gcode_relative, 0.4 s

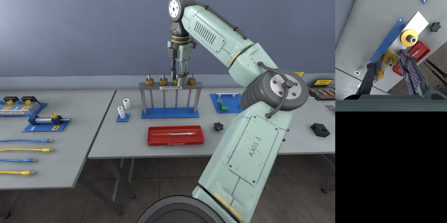R 753 93 214, 0 0 -100, -61 -80 0, 42. Camera 236 19 510, 70 16 -69, 23 -97 0

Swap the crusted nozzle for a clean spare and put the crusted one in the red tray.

G91 G1 X0.8 Y0.5 Z0.9 A0.0 B0.1 C3.0 S0.4
